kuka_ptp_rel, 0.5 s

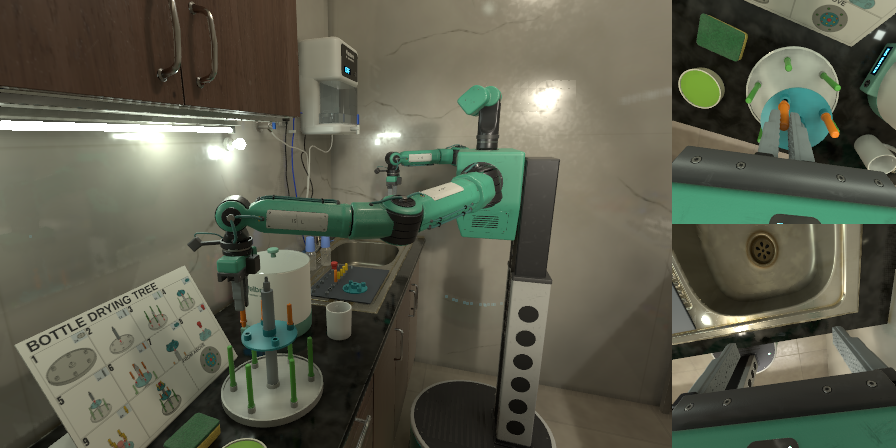R joints 125 79 -122 114 -83 89 -146, 476 -449 289, 0 0 -100, -1 -100 0, 110. L joints 76 64 -60 40 72 -96 -16, 581 787 246, 0 0 -100, 18 -98 0, 11. Torso joints 756. Base. Camera 120 1424 609, 33 -91 -23, -94 -34 -2

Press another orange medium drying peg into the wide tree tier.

L: PTP_REL {A1 -0.37, A2 0.37, A3 0.10, A4 0.96, A5 0.28, A6 -0.05, A7 0.57}
L: GRIP(0.0)
